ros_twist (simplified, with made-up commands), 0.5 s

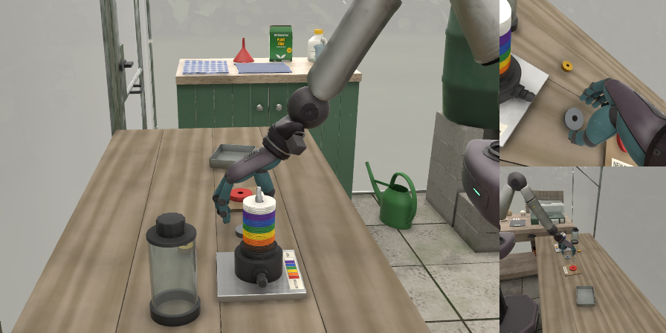R 561 52 41, 0 0 -100, 99 13 0, 60, tips 15 9 124, 21 84 125, 5 85 126, -13 85 122, -27 87 109. Base. Camera 424 1017 499, 13 -93 -35, -99 -13 0

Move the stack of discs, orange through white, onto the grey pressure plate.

twist: {linear: {x: -0.002, y: 0.006, z: 0.174}, angular: {x: 0.01, y: 0.00, z: 0.20}}
gripper: {position: 0.060}
thumb: {thumb_x: 0.000, thumb_y: 0.000, thumb_z: 0.000}
index: {index_x: 0.000, index_y: 0.000, index_z: 0.000}
middle: {middle_x: 0.000, middle_y: 0.000, middle_z: 0.000}
ring: {ring_x: 0.000, ring_y: 0.000, ring_z: 0.000}
little: {little_x: 0.000, little_y: 0.000, little_z: 0.000}
cmd_vel: {linear: {x: 0.000, y: 0.000}, angular: {z: 0.000}}
